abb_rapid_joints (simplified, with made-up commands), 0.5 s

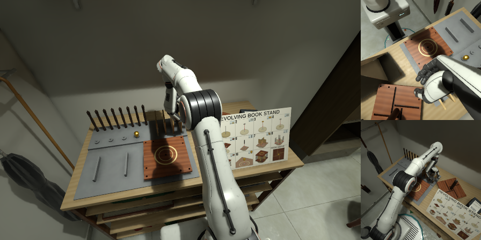R joints -5 44 58 -45 115 -147, 671 -30 995, 4 -66 -75, -48 64 -59, 22, tips 21 45 177, 34 88 178, 9 88 178, -14 57 94, -30 56 84. Torso joints 495. Base. Camera 25 141 1568, 72 -14 -67, -19 -98 0
MoveAbsJ [-5.2,44.2,57.6,-45.0,115.1,-146.6], v10, fine, tool0;
g_MoveTo 21.8;
Set_thumb [20.9,45.1,176.6];
Set_index [33.6,88.1,177.8];
Set_middle [8.8,88.3,177.9];
Set_ring [-14.1,56.9,93.8];
Set_little [-30.4,55.7,84.5];
Set_torso [494.7];
Set_base [0.0,0.0,0.0];

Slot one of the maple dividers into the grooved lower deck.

MoveAbsJ [-3.0,38.0,65.7,-8.1,94.2,-131.3], v300, fine, tool0;
g_MoveTo 21.6;
Set_thumb [21.2,45.4,176.1];
Set_index [33.3,87.4,177.7];
Set_middle [8.8,88.2,177.7];
Set_ring [-14.4,57.0,94.0];
Set_little [-29.8,55.7,84.2];
Set_base [-0.2,0.0,0.0];
